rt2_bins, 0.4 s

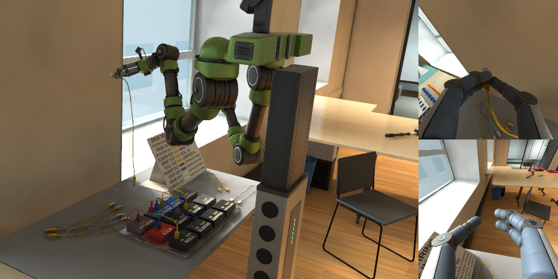R 467 -633 427, 15 -93 -34, -98 -19 8, 24, tips 0 -21 145, 12 20 146, -12 20 146. L 662 -5 613, 73 58 -36, 46 -81 -37, 2, tips 0 10 144, 12 -3 143, -12 -15 147. Base. Camera -551 1465 927, 44 -85 -29, -88 -48 7

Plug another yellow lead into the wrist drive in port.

0 128 128 128 128 128 128 207 128 128 128 128 128 128 128 128 128 143 85 111 119 142 66 255 128 120 123 128 134 125 128 135 124 128 128 128
